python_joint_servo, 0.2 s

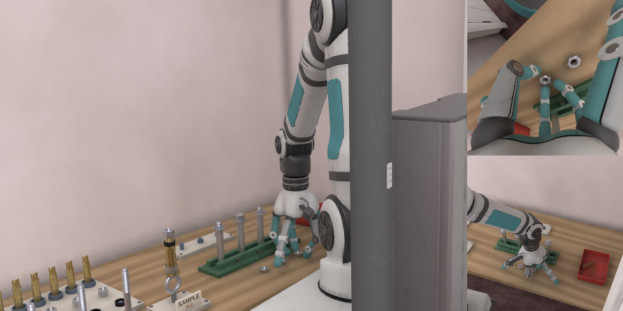R joints 37 2 135 0 43 -33, 342 -214 835, 0 0 -100, 100 -7 0, 32, tips 0 -24 146, 113 -37 129, 14 19 146, -14 19 146, -111 -36 131. Torso joints 538. Camera -417 850 1337, 65 -73 -20, -76 -65 -5
arm.servo_j([0.651, 0.031, 2.363, 0.000, 0.745, -0.581])
arm.gripper.move(0.032)
arm.move_thumb(0.000, -0.024, 0.146)
arm.move_index(0.113, -0.037, 0.129)
arm.move_middle(0.014, 0.019, 0.146)
arm.move_ring(-0.014, 0.019, 0.146)
arm.move_little(-0.111, -0.036, 0.131)
torso.move(0.538)

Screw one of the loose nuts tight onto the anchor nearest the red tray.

arm.gripper.move(0.022)
arm.move_thumb(0.000, -0.017, 0.146)
arm.move_middle(0.010, 0.015, 0.146)
arm.move_ring(-0.010, 0.014, 0.147)
arm.move_little(-0.113, -0.037, 0.128)
